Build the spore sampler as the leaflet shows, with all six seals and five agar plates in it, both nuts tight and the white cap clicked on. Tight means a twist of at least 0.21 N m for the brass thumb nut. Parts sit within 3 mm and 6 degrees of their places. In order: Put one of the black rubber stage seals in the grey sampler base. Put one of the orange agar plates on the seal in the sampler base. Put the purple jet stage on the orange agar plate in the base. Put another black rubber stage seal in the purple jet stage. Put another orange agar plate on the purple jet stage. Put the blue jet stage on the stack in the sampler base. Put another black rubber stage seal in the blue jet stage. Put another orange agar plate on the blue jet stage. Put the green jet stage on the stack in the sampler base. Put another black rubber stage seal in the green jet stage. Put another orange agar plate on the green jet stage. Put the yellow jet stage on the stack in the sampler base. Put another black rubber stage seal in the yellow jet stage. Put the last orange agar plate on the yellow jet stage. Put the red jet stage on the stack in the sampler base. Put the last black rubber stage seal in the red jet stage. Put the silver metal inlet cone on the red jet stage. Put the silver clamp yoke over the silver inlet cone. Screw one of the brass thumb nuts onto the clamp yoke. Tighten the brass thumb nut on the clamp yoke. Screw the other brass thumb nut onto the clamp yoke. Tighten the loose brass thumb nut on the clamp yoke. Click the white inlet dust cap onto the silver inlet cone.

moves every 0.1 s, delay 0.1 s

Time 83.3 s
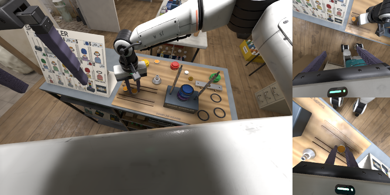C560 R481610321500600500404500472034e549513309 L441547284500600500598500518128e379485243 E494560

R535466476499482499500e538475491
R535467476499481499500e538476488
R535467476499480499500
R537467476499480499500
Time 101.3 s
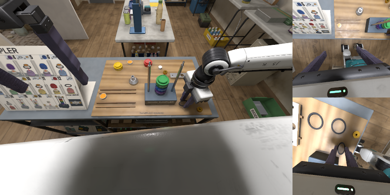C560 R546614306500600500521500402033e614523286 L441546284500600500598500518128e379485243 E494560

R497452488
R490451490
R482453493
R474456497e479472514
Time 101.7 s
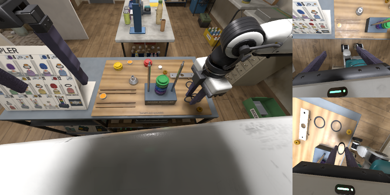C560 R544593302500600501520501402033e616515281 L441546284500600500598500518128e379485243 E494560

R467459501
R464461505
R462464509
R463468514
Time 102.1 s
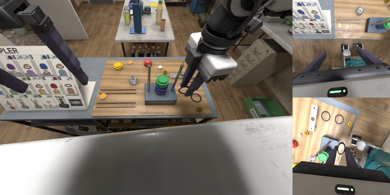C560 R531575302501600500521500402033e605503288 L441546284500600500598500518128e379485243 E494560

R467475519
R473482524e472489511
R482494527500501501500e479496509
R490504526e487503508
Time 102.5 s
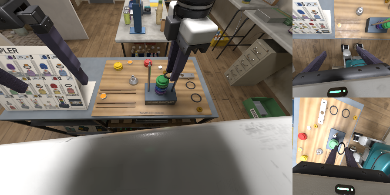C560 R516563310501600500520499402033e590496295 L441546284500600500598500518128e379485243 E494560

R496512518
R499515508
R500510503
hold
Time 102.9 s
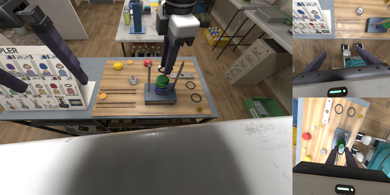C560 R513567317500600499520499402033e586498298 L441546284500600500598500518128e379485243 E494560

hold
hold
hold
R500507501
R500514501
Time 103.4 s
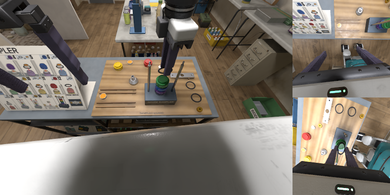C560 R514568318500600500520500402033e586499298 L441546284500600500598500518128e379485243 E494560

R500520501
R499522501
R499518501
R500512500500500500529
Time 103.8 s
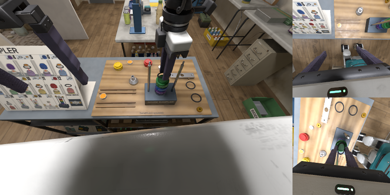C560 R513576318500600500520500402033e586502300 L441546284500600500598500518128e379485243 E494560

hold
R500501500
hold
hold
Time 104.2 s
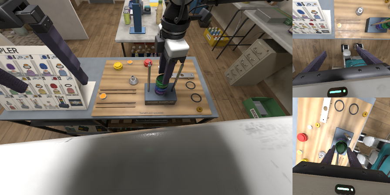C560 R513579318500600500520500402060e586504300 L441546284500600500598500518128e379485243 E494560

hold
hold
R500499500
R500498500500500500489
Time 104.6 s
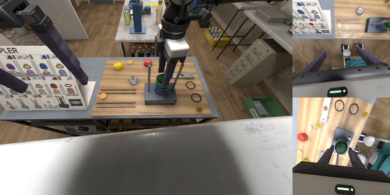C560 R513579318500600500520500402062e586504300 L441546284500600500598500518128e379485243 E494560

R500498500
hold
hold
hold
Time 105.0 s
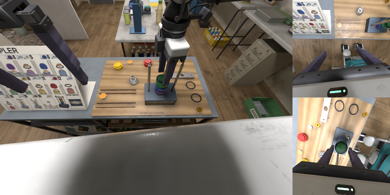C560 R513578318500600500520500402052e586504300 L441546284500600500598500518128e379485243 E494560

hold
hold
R500503500
R500507500
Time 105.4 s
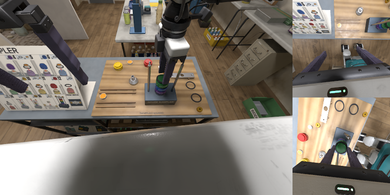C560 R513578318500600500520500402051e586504300 L441546284500600500598500518128e379485243 E494560

R500507500
R500506500
hold
hold
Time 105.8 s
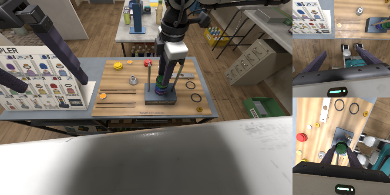C560 R513581318500600500520500402051e586505301 L441546284500600500598500518128e379485243 E494560

R501491501 L499493505
R502482505e499490496 L498488512500499500500
R504478518 L498492522500498500500
R509479531 L496501529500498500500
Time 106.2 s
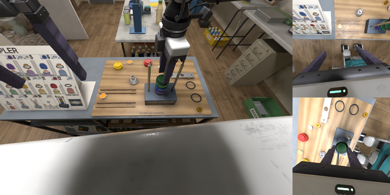C560 R514577319500600500520500402051e586503300 L441544287500600500598500519128e380484243 E494560

R518484539 L496516532500497500500e506502516
R526491542 L496530531500496500460e505505517
R534497540 L497539527501497500460e502509518
R539500537 L498545523501497500460e501512518
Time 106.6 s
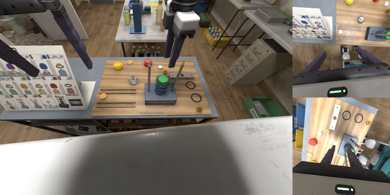C560 R519570333500600499520499402051e587503299 L439548298500600499597500522128e382485251 E494560

R542503534 L498548519501497500460e501514518
R543506532 L498549517501497500460e501516518
R543509531 L497550515501497500461e501516517
R542512530 L497550514501498500500e501517517
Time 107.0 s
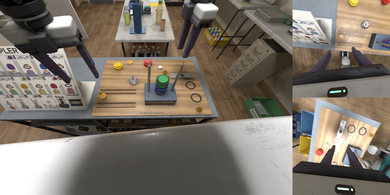C560 R539571351500600499520499402051e592507298 L438571309499600499596501528088e383491260 E494560

R537516526 L497548512501498500500e499523517
R531520521 L497543510e497527515
R519521513 L498533506
R507517506 L499521503
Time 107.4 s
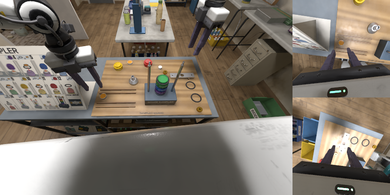C560 R554577362500600499520499402051e595512299 L436590314499600499595501530049e383501267 E494560

R502510501 L500509501
L500502500
L500500500
hold
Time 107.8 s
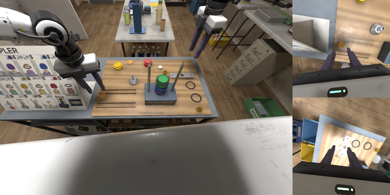C560 R558583364500600500520500402051e595514299 L436598315499600500595501530049e383504269 E494560

hold
hold
L500492503500495500500
L500486506500490500500
L500488508500486500500
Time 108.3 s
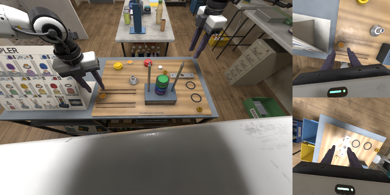C560 R558583364500600500520500402051e595514299 L436597315499600500594501533049e383504269 E494560

L500492510500484500500
L499496512500483500500
L499500511500482500500
L500505510500482500500e507498506
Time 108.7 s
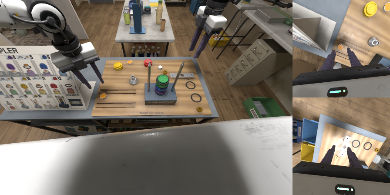C560 R558583364500600500520500402051e595514299 L436593320499600500582501557049e385502270 E494560

L500508509500482500500
L500510507500482500500e500509505
L500513504500482500500e498514505
L499514502501482500500e499509503
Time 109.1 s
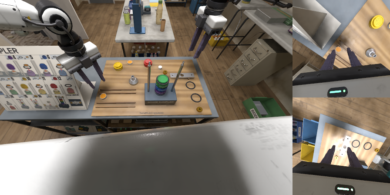C560 R557583364500600500520500402051e595514299 L436597324500600499562501578049e387504273 E494560

L500514498501482500500e500504502
L500514495500482500500e498506501
L500513493500482500500e494512500
L500512493500482500500
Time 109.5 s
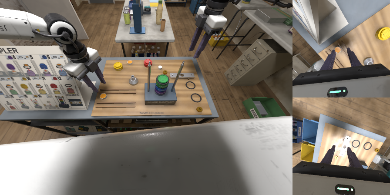C560 R557583364500600500520500402051e595514299 L435603323499600499538501592049e386507274 E494560

L500512492500482500500
L500512492500482500500
R500500500 L500513492500483500500
L500516493500484500500e496511500
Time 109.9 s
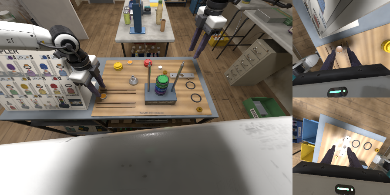C560 R557583364500600500520500402051e595514299 L436608319499600499511501599049e385510274 E494560

L500518494500486499500e495516500
L500517497500492500500e497513501
L500514499e499509502
Le500503501
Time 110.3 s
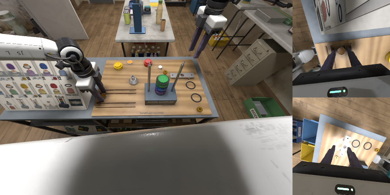C560 R558583364500600500520500402051e595514299 L436616317500600499494501600049e384515274 E494560

L500502500
hold
L500500500500500500481
hold
hold
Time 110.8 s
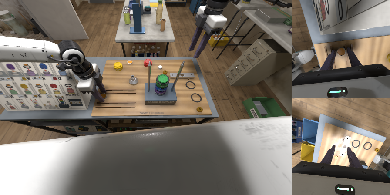C560 R557583364500600500520500402051e595514299 L436617317500600499495501600049e384516275 E494560

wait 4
L501500496
hold
hold
hold
